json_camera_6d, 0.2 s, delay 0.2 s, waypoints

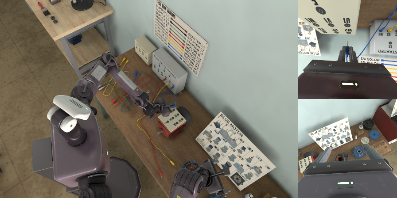R 307 327 956, 66 20 72, 26 84 -47, 110. L 159 47 1454, 74 -6 68, -46 -77 44, 11. Base. Camera 1520, 0 -49 -87
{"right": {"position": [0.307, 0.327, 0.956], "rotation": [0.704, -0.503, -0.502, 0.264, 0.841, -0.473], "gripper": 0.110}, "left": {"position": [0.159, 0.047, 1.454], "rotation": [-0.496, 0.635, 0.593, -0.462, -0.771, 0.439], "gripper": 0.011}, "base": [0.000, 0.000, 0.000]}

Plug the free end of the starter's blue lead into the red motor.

{"right": {"position": [0.307, 0.327, 0.955], "rotation": [0.703, -0.503, -0.504, 0.263, 0.841, -0.472], "gripper": 0.110}, "left": {"position": [0.159, 0.049, 1.459], "rotation": [-0.495, 0.635, 0.594, -0.462, -0.771, 0.439], "gripper": 0.000}, "base": [0.001, 0.000, -0.001]}
